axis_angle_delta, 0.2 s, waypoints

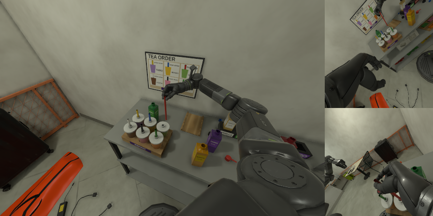R 470 -296 332, -49 83 -25, 87 50 -6, 0, tips 16 37 125, 16 57 125, 7 45 64, -10 42 58, -21 41 52. L 350 313 379, 0 0 -100, -50 87 0, 37, tips 15 -20 124, 24 -73 125, 7 -73 125, -10 -40 66, -22 -39 60. Base. Head -30 40. Camera 67 -43 663, 66 -38 -65, -50 -87 0

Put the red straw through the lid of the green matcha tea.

right position: -0.4 1.3 -1.1; rotation: 0.81 -0.13 0.58 5.2; thumb: 0.1 0.7 -0.2; index: 0.1 -0.6 -0.2; middle: 0.0 0.0 0.0; ring: 0.0 -0.1 0.1; little: 0.0 0.0 0.0
left position: 0.0 0.0 0.0; rotation: -0.91 0.40 -0.08 0.1; gripper: 3.7; thumb: 0.0 0.0 0.0; index: 0.0 0.0 0.0; ring: 0.0 0.0 0.0; little: 0.0 0.0 0.0
base: 0.0 0.0 0.0
